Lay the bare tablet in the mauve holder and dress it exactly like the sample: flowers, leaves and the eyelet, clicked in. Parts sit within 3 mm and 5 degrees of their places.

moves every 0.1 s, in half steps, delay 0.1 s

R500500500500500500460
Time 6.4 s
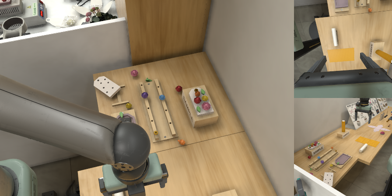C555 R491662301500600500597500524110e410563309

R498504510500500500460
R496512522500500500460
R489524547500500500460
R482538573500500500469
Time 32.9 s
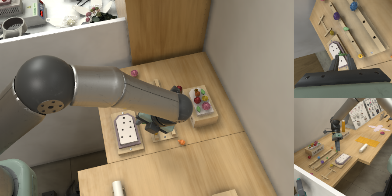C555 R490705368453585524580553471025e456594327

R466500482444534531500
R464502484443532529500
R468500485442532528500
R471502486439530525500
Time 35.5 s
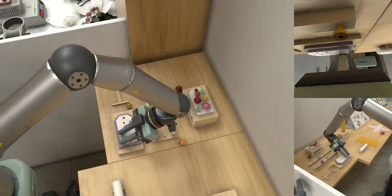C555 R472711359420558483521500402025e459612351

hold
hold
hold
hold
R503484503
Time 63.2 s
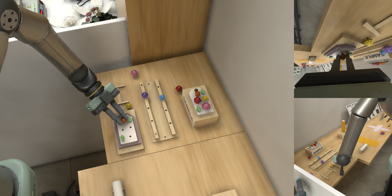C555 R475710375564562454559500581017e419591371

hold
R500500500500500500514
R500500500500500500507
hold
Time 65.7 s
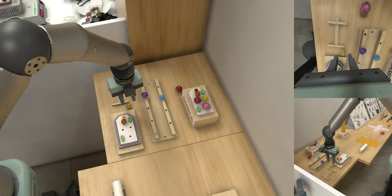C555 R477709395500600500591500540031e443586341

R500526500
R500524500
R499522501
R500516500
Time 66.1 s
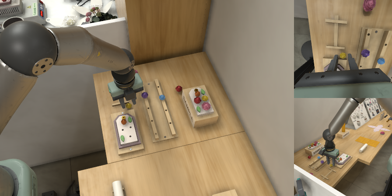C555 R477715395500600500591500540031e445589343

R500510500
hold
hold
R500500500500500500479
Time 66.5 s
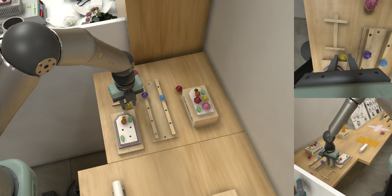C555 R477717395500600500591500540031e446590344

hold
hold
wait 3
R500484500
R500468497
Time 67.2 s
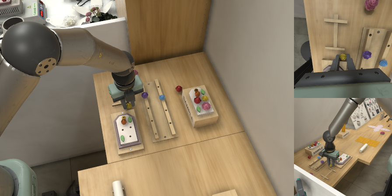C555 R477717395500600500591500540021e446590344

R501456486
R503450470
R508460442
R510478418
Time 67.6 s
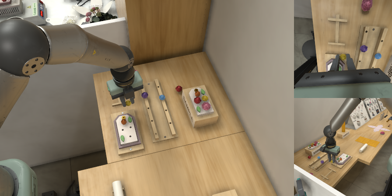C555 R478708392500600500591500540021e442585339

R511494413
R509504423
R506514449
R503518473
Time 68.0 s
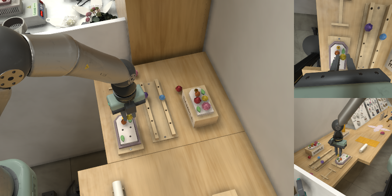C555 R480706374500600500591500540021e440579328

R501512489
hold
hold
R501500501500498500500
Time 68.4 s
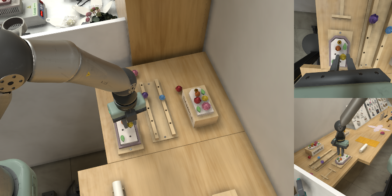C555 R480708370500600500591500540021e441580327

hold
hold
hold
R500504500
R500510500
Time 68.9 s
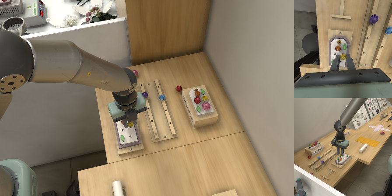C555 R480708371500600500591500541021e441580327

R499510501
R499508501
R500508500500502500500
R501510499
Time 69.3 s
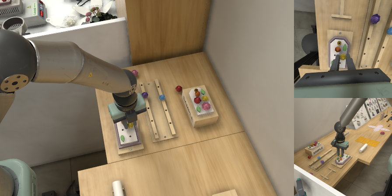C555 R480710371500600500591500541021e442581328

R500510500
R500508500
R500506500
R500502500
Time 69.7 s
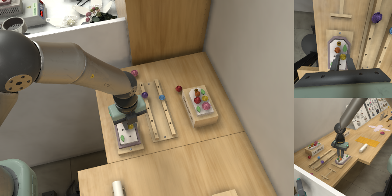C555 R480712371500600500591500540021e443582329

hold
hold
R500500500500500500514
R500500500500500500507
hold
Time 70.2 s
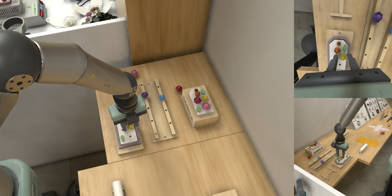C555 R480712371500600500591500540035e443582329

hold
hold
hold
R501484501
R507468507500500500505
